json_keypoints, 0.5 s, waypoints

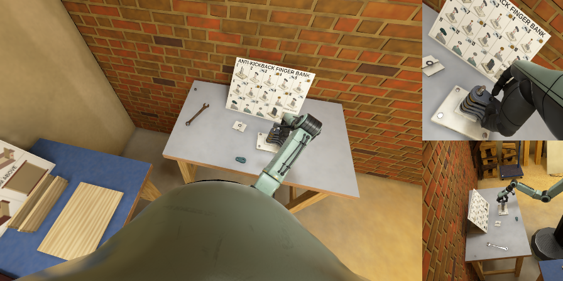R 637 -320 960, 2 6 -100, 97 -24 1, 12, tips 23 33 129, 24 75 131, 8 54 76, -14 52 68. Base. Camera 99 4 1709, 53 3 -85, 5 -100 0
{"arm": {"points": [634.6, -326.3, 1080.2, 621.6, -315.8, 960.2, 652.9, -323.6, 960.5], "thumb": [22.9, 32.9, 129.3], "index": [24.1, 74.7, 131.4], "middle": [8.2, 53.7, 75.9], "ring": [-13.5, 52.1, 67.9]}, "base": [0.0, 0.0, 0.000]}

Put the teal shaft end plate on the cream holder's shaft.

{"arm": {"points": [633.8, -323.9, 1104.9, 616.8, -312.4, 985.0, 656.1, -322.1, 985.3], "thumb": [21.9, 28.4, 129.0], "index": [22.4, 83.3, 130.6], "middle": [8.2, 52.6, 89.4], "ring": [-13.5, 48.9, 78.5]}}
